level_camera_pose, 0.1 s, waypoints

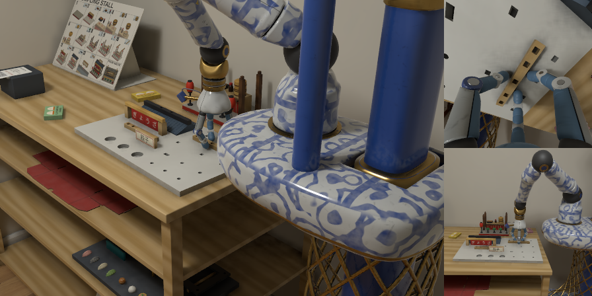R -15 615 1339, 0 100 -1, 74 1 67, 37, tips 0 -26 147, 23 13 146, -23 13 147. Base. Camera 647, 1 43 90, 100 -1 0
R496654585500600499574501567037t500500500i500500500m500500500 B500500500

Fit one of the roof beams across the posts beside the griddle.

R496654585500600501574500568021t500509500i493496500m506496500
